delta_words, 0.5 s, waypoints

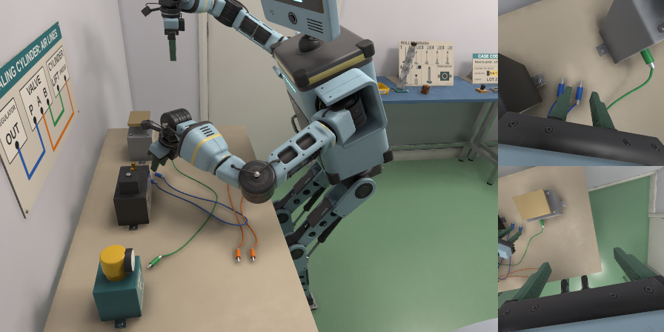R -253 375 1271, 0 100 1, -17 -1 98, 110. L -264 664 967, -37 90 21, 48 -1 87, 32. Base. Camera 715, 3 56 83, 100 -6 0

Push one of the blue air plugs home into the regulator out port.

L right 1 down 35 ccw 1 B500500500
